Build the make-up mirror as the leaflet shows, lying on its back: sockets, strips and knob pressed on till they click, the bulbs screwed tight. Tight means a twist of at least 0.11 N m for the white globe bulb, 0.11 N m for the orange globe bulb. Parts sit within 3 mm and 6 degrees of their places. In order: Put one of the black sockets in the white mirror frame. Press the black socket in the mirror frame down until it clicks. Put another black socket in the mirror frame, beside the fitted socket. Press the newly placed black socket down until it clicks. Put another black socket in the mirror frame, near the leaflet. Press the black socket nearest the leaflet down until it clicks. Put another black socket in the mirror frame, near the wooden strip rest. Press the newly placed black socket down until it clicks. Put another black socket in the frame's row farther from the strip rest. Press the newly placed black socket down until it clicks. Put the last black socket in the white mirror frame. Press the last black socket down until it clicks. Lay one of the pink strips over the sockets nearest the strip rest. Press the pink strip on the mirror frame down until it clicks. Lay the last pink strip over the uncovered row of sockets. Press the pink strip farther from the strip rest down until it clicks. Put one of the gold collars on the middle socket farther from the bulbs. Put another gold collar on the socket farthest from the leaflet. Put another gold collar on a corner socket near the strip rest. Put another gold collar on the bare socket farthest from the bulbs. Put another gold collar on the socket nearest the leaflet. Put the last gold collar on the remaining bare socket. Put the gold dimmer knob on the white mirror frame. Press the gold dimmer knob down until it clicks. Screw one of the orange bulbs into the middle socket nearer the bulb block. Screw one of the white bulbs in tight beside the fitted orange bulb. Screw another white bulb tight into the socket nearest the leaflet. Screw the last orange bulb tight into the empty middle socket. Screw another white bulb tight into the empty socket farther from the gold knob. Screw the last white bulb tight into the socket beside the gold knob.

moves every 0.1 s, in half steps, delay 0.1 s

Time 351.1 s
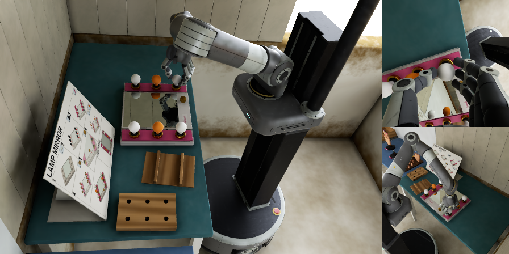C547 R509746555500600500592500462040t500470676i530527678m500533679r470528678e517635465

R502502502498614500500
R504504502498614500500
R504504502500614500500m500497500
R504502502500612500500t500501500m500498500
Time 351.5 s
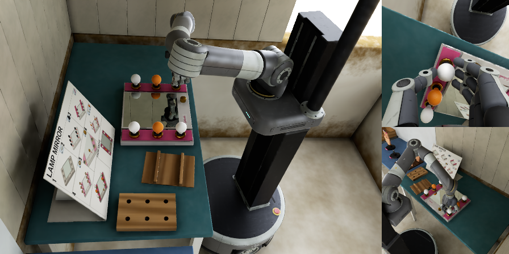C547 R510746555500600500529500404040t500469676i530527678m500532678r470528678e513650460

R504502500498608500500t500499500m500501500
R502504500498578500500t500498500i500502500m500502500r500502500
R502502502500534500500t500497500i500504500m500503500r500504500
Rt500496500i500505500m500504500r500505500
